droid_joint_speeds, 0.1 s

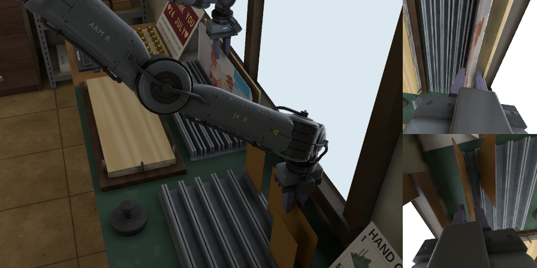R joints 36 21 -12 32 -48 -57 131, 545 -385 178, 0 0 -100, -100 0 0, 24. L joints 35 2 4 40 4 -75 83, 598 285 206, 1 0 -100, 100 2 1, 23. Torso joints 757. Base. Camera 109 -1049 1021, 23 74 -64, 95 -30 0

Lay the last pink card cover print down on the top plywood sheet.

[0.00, 0.00, 0.00, 0.00, 0.00, 0.00, 0.00, 1.00, 0.00, 0.00, 0.00, 0.00, 0.00, 0.00, 0.00, 1.00, 0.000, 0.000, 0.000, 0.00]
